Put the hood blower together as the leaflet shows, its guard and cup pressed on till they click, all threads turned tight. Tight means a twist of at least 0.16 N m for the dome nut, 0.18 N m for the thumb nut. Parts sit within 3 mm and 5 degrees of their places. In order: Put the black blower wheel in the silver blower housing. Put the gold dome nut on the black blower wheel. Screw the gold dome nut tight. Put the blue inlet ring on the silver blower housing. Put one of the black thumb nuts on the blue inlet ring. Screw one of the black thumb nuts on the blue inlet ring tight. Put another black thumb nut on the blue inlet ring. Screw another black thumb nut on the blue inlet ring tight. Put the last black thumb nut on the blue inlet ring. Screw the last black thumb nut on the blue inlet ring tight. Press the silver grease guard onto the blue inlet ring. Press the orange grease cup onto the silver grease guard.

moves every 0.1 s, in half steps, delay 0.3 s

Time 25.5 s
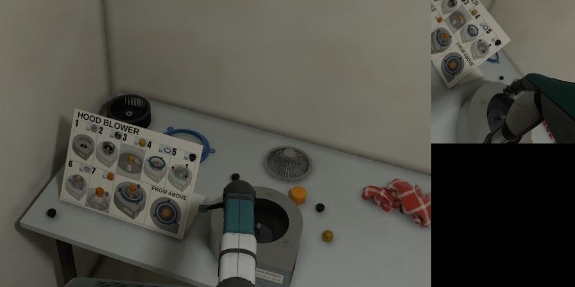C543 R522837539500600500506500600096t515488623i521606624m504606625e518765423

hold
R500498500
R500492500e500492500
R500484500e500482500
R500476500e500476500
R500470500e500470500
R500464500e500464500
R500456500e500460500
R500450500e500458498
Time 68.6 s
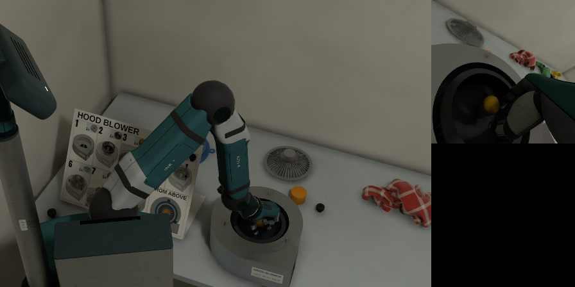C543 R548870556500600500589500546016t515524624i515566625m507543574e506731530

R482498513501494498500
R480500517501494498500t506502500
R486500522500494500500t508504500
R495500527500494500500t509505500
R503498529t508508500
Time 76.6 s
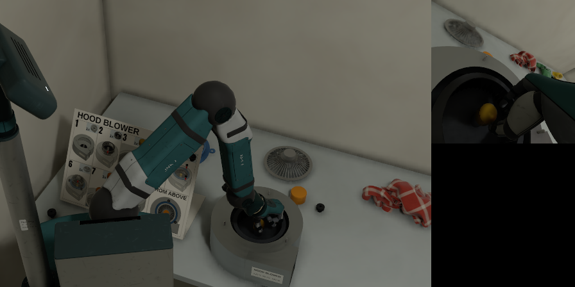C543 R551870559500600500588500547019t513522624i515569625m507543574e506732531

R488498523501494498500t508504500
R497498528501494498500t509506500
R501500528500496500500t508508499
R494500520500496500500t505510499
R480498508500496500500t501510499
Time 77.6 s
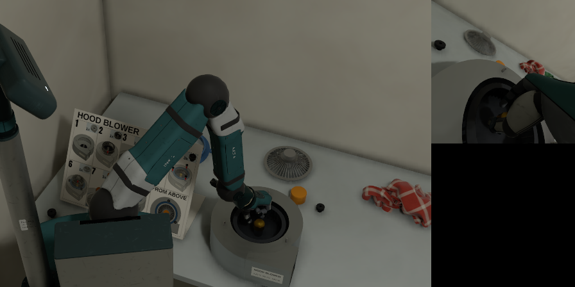C543 R542870565500600500584500555014t519527624i515570625m507543574e503731536

R521500486500506500500
R520500479500508500500
R512500473500508500500
R503502470500506500500i500496500
R499502472499506502500i500494500
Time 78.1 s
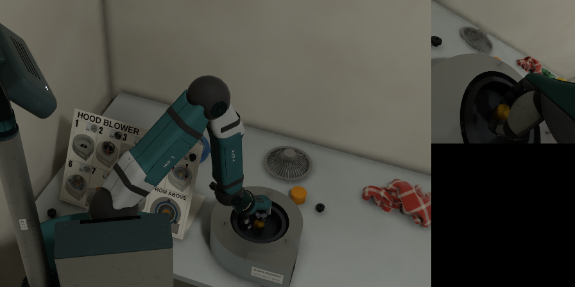C543 R543870561501600500586500552019t515524624i515573625m507543574e503731534

R510500481499506502500i501493500
R515500488500504500500i501492499
R510500494i500497499
Ri500501500
Ri500503500
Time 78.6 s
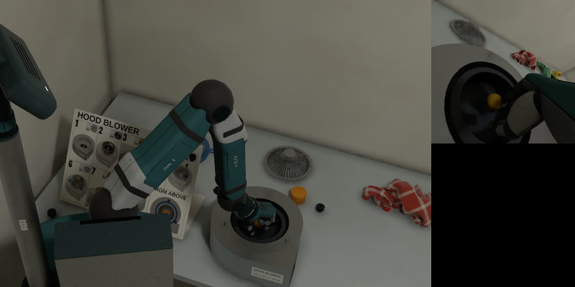C543 R545870555500600500589500546017t515524624i515569626m507543574e505731530

hold
R502500501496494498500t500497500i500504500
R498500508486476493500
R494500515479458484500
R492500519474446477500
R491502520470440471500
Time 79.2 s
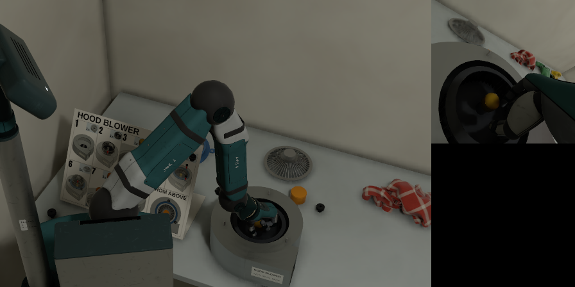C543 R546870555501600499588500547018t515523624i515571625m507543574e506731530

R489504521470438463500
R487504520474442459500
R487502516480454460500i500499500
R491504509487466468500t500505500i500495500
R495502504493484483500
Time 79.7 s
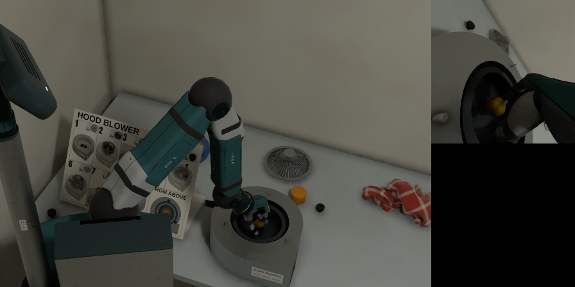C543 R545870559531593481554500584022t515521624i515574625m507543574e504733535

Ri500495500
R499500502500500500500t500503500i500495500
Rt500501500i500497499
Rt501509498i501490497m500500498
Rt502518495i502483495m500500497
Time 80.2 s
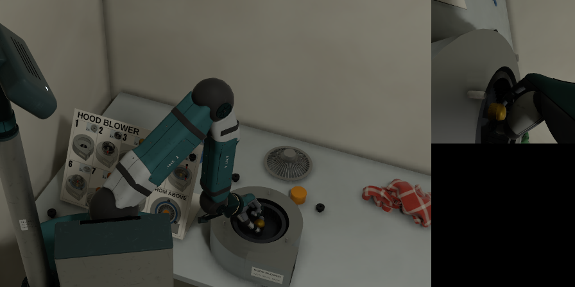C543 R544870561556581482530500595016t515525624i515569626m507543574e506737540

Rt502521494i503481494m500500497
Rt502521494i503480494m500500497
Rt503522493i504479493m500500497
R500498500502506505500t503523493m500500497
R503498499508518520500m500500497
R507496499514534533500m500500497
R508496498521546541500
R508496498527556544500t505523493m500500497
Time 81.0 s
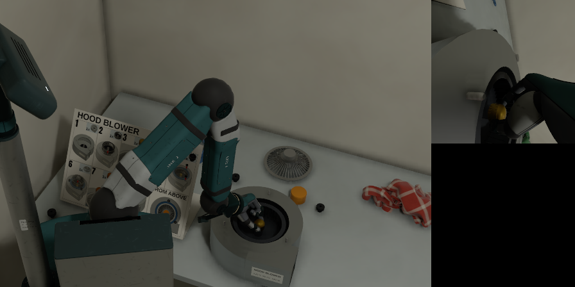C543 R544870561554582482532500595013t514526624i516566625m507543569e506737539

R509496496532566542500
R507496495537570538500t509523493m500501498
R506496494540572530500
R505498491544570523500t512523493m500501499
R504500488543566516500
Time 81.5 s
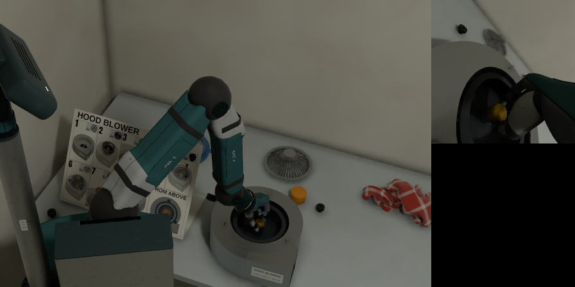C543 R545870561514598488570499571013t510527624i517565625m507544565e504732535

R502500488541558513500
R501500489536548508500t513522493
R500500491528534503500
R501500494516518499500t515522493i500480493
hold
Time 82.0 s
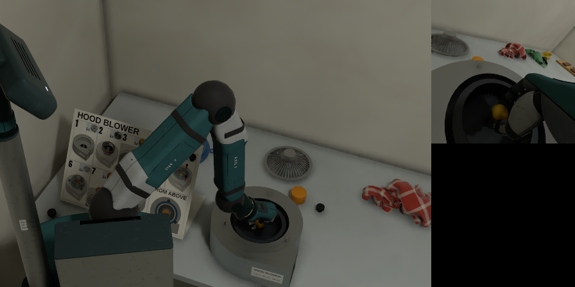C543 R545870561496597526599500517012t509528623i518565625m507545563e507733532

Rt516521493
hold
hold
Rt517522493i503480493
R504500493
R505500491
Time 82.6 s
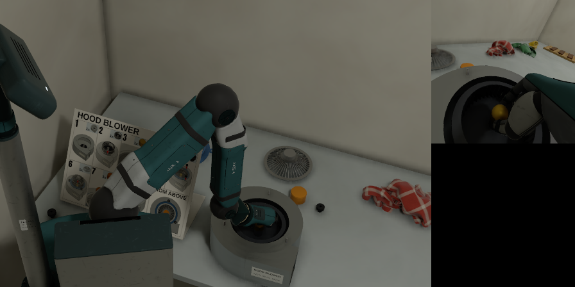C543 R545870561500592539600499502012t509528623i515566625m507545563e508735533

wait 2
Rt512518495i501484495
Rt505507499i500494499
Rt500499500i500501500
Rt500497500i500503500
Rt500496500i500505500
hold
Ri500502500
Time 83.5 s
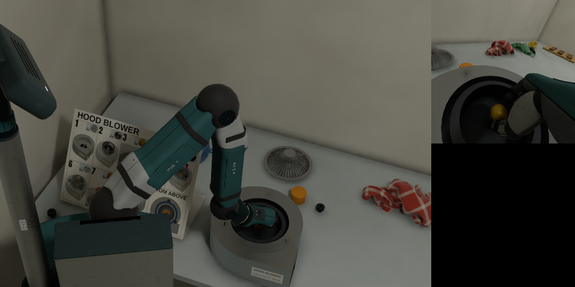C543 R545870560500592539600499501015t511525624i516567625m507545563e509735532

Rt501498500m500499502
Rt503498500i500501500m500499506
Ri499501500
R500500500497498501500t503499501m499500506
R501498503487486500500i499501500m499500505
R502498505474470498500m500500505
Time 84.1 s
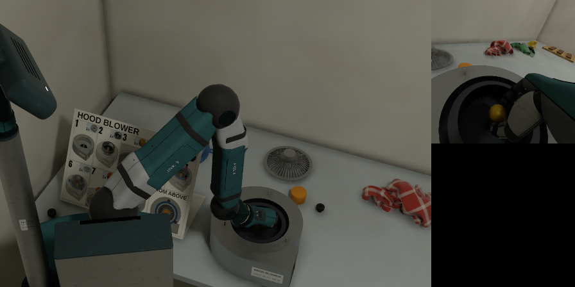C543 R545870560500592539600499501021t512521624i516571625m507544565e509735532

R501498507464458495500m500500502
R499498506460448490500m500500502
R498498508458438485500
R495498509457432479500
R494500508460430472500
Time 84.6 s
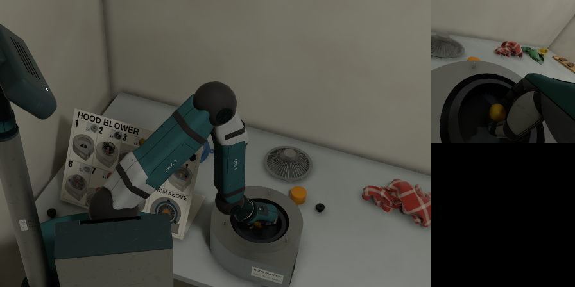C543 R546870560496598522598500521022t515520625i515573625m506543573e507733532

R492502507463430467500
R491504504466436462500
R489504503471442460500
R490504502479452459500
R493504501483464464500t500506500i500496500
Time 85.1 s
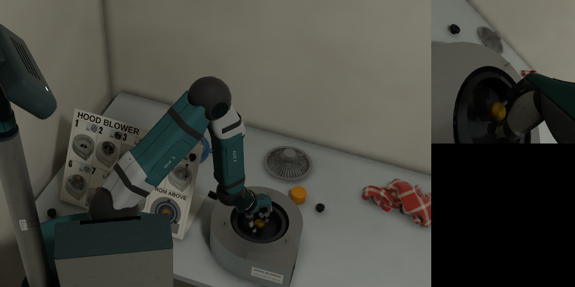C543 R545870560514598487571499571022t515520625i515573625m506543574e504732534

R495502502490478477500i500495500
Rt500506500i500495500
Rt500505500i500495500
Rt500501500i500499500
Rt501508498i501492498m500500499
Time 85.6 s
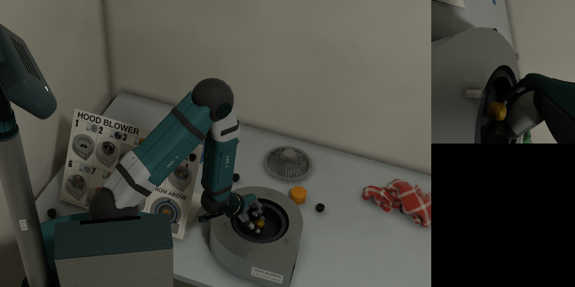C543 R545870561555581482531500595017t515524625i515570625m506543574e506737539

Rt501517495i502483495m500500497
Rt502524492i503477492
Rm500500497
Rt502523492i504477492m500500497
R500500500502502501500m500500497
R503498499506512514500m500500497
R506496501512526529500
R507496499518540539500m500500497
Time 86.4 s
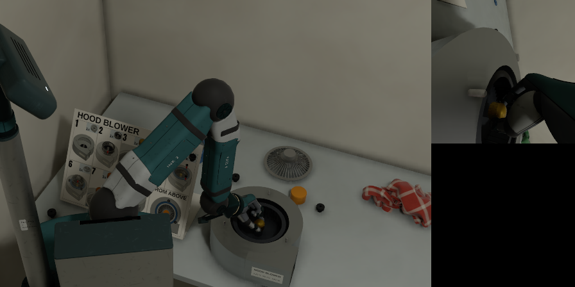C543 R545870561556581482531500595012t515528624i515567625m506543570e506737539

R510496498525552543500
R509496496530562541500t505523492m500500497
R510496494535568537500
R509496491538570531500t511523493i501479493m500501498
R507496486541570526500
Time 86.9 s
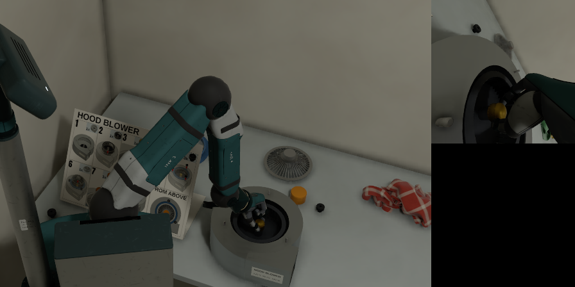C543 R545870561531593481553500585011t512528624i517566625m506543567e504733536

R506498485542568520500t518524493m500501499
R502500488543562514500
R498500490539552507500t520522493m500501499
R499500493532540503500
R500502496520524501500t523519494
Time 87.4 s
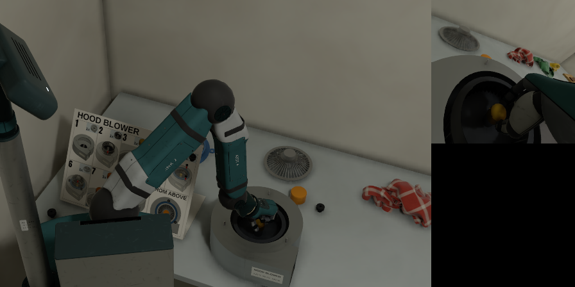C543 R546870560496599514595499531008t504531623i517564625m506544564e506732532

hold
Rt513516495
Rt512517495i503478492
hold
R502498505t512510498i502485495m500500502
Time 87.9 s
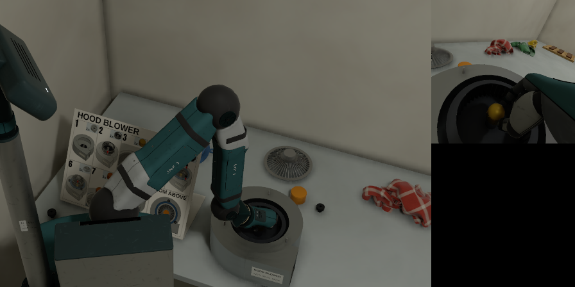C543 R545870559499592538600500501004t505535621i516564625m506545563e509735532

Rt510497501i501499499m500499503
Rt510486503i500509501m500499510
Rt511484503i500511501m500499506
Rt511485503i500511501
R501500503500500500500t507492501i500504500m500500502
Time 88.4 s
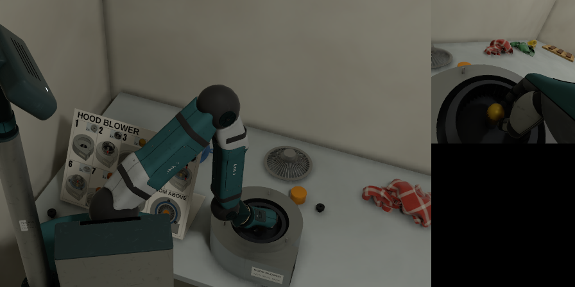C543 R545870559500592538600500500005t504534621i515564625m506545564e509735532

R500500500t502498500m500500504
R501500498t500502500
hold
R500498500
R499482502498496499500
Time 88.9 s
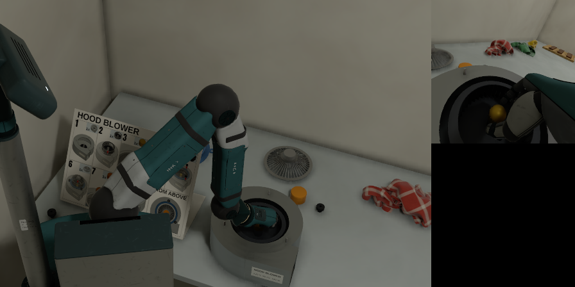C543 R545870560500592539600500501027t516517625i515575625m506544572e509735532

R499464502495494497500
R499458502490488497500
R499460502484482496500
R500464504481476497500
R500466504480476496500
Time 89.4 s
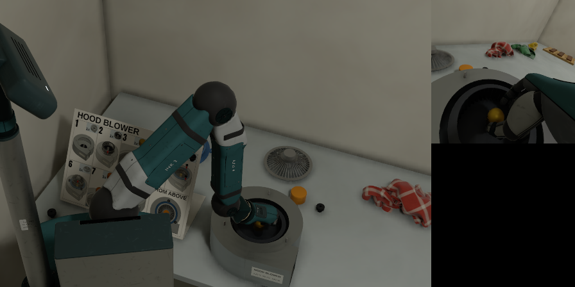C543 R546866560500593537600499503025t516519625i515575625m506544574e506731530

R500466504480474494500
R498468504480474494500
R498468504481474497500
R500468504481476497500
R500472504484476496500
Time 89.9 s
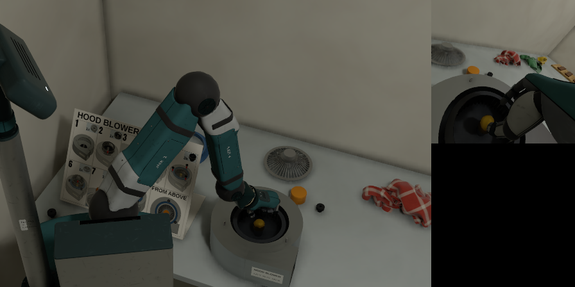C543 R546856560498598520597497524025t516519625i515575625m506544574e496722526

R499474502484478496500
R499480502488484498500
R499488502494490499500
R499494502
hold
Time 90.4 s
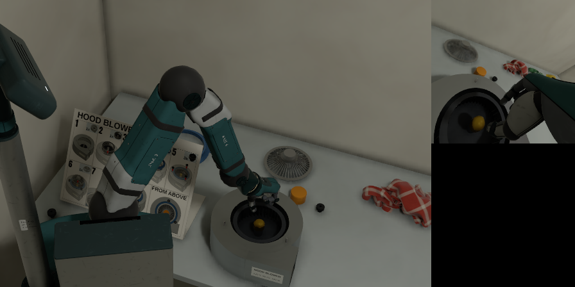C543 R545848560500600503589499546025t516519625i515575625m506544574e488716523

R500500500500500500500
hold
hold
hold
R499500502
R498500504
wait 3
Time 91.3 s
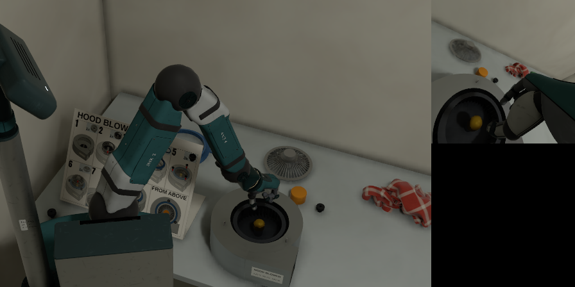C543 R545846560500600500586500550025t516519625i515575625m506544574e487716522

Rt500498500i500503501
Rt499489501i499512501
Rt499478500i499522500
Rt500473499i500522499
Rt501478497i501519497
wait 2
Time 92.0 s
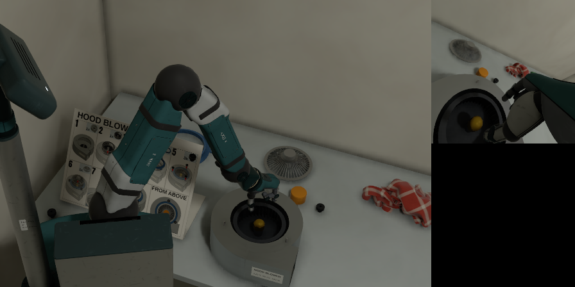C543 R545846560500600500586500550048t515505626i514592626m506544574e487716523

hold
hold
R500476509498496499500t500513502i500492501
R499456524498490499500t500517500i500487501
R495462556497482496500t500517496
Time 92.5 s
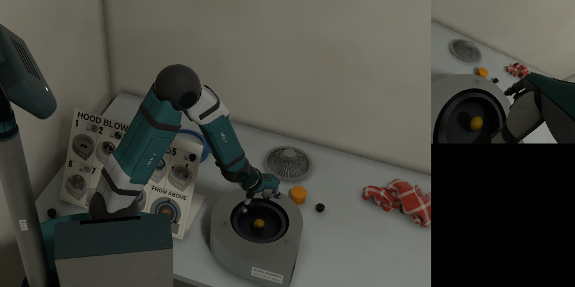C543 R545846560500600500586500550070t516488623i515603625m506544574e487716523

R494480588496472495500t500513490
R494492605494468494500t500512484i500493489
R490498608495468493500t499505491i500490484
R489500610498468492500t500505492i501490483
R488502612498470492500t500505497i500500502
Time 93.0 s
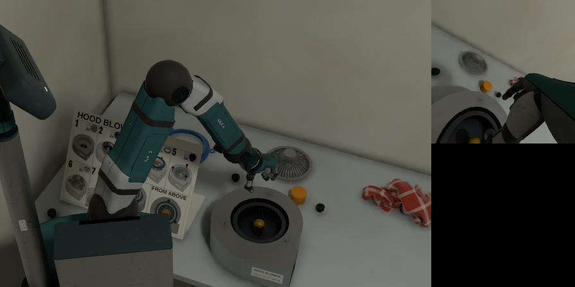C543 R545839575504600497577499564042t516509618i516590626m506544574e482714524

R487504611498470492500t500502497i499502501
R482504611498472492500t500501501i500497498
R474508609498472492500t500505501i501489492m500500497
R465516604498470492500t500501499i500500499m500499500
R458522600498470490500t500505498i500500503m500500499
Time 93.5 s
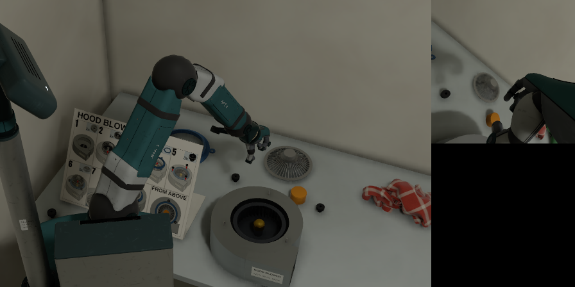C543 R543839604512599495555498584030t516517607i515581614m506544574e484720537

R451526596498470490500t500496499i500504498m500500502
R445530591498470490500
R438534587498472490500t500496500
R434536583500472491500
R433538580500472491500
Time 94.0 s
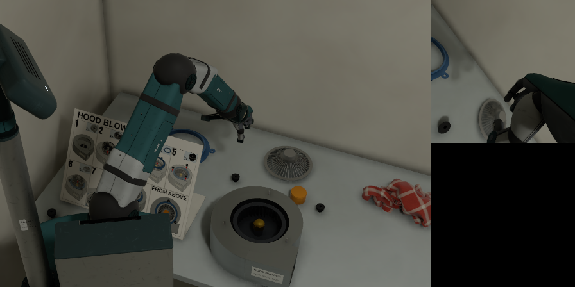C543 R534844631522597496529497596026t516519607i516577610m506544574e484729551

R431540574500472491500
R427542570500474491500
R423544568500474491500
R422546565501474489500
R423546561501474489500
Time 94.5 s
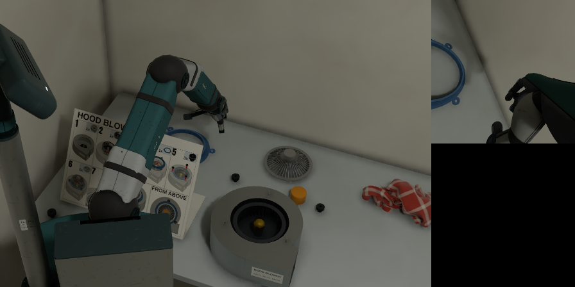C543 R517854653531595501503498600029t516516607i516578607m506544574e479740565

R421546560500476491500
R420548557502476492500
R419550554502476492500
R420548553502476492500
R423544547502478492500
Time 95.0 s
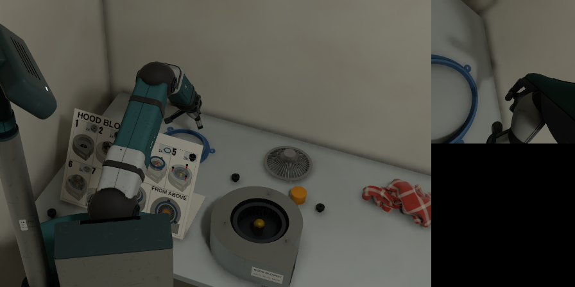C543 R496867670538592510478499598029t516516607i516578607m506544574e471753576

R436538539503482495500
R455526526502488496500
R475514514501494498500
hold
hold
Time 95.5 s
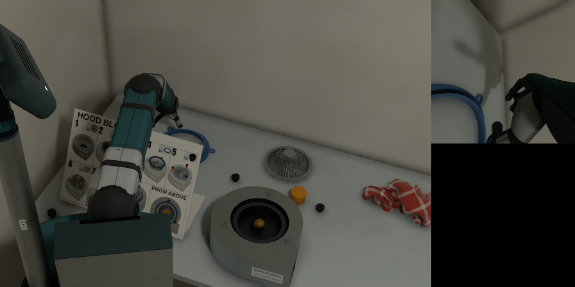C543 R478878683542589518460500592029t516516607i516578607m506544574e462769584

hold
hold
R500522500
R502544501497500501500
R502548501
R500542500
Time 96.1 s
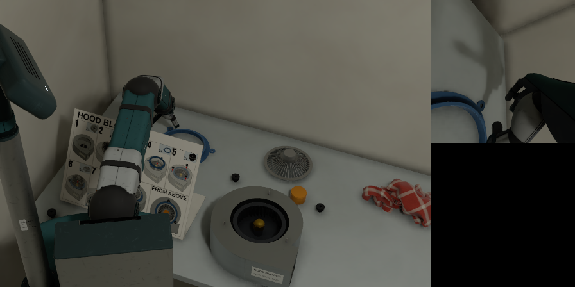C543 R476880684542589519458500591029t516516607i516578607m506544574e461772585

R500534500500500500500
R500526500
R500516500
hold
hold
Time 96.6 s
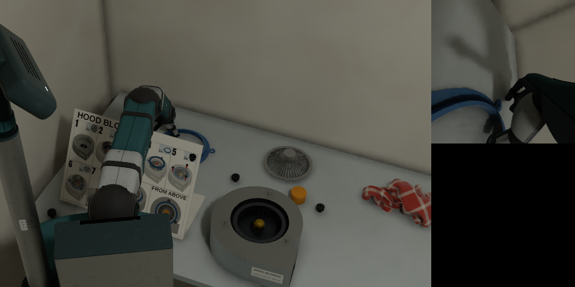C543 R476891684542589517459502591029t516516607i516578607m506544574e461782586

Rt500504500i500496501
Rt501505500
Ri501495501
Rt501504499i501495500
Rt500501500i501495500
Rt500498500i501495500
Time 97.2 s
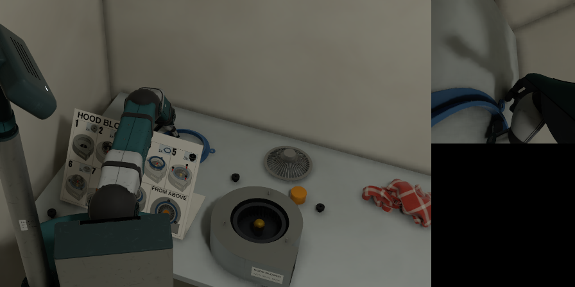C543 R476892684542589518459501591025t516519607i516575608m506544574e461783586

Ri499500500
Rt500502499i500497499m500500499
Rm500500497
hold
Rt500503499i501495499m500500497
Rt500504499m500500498
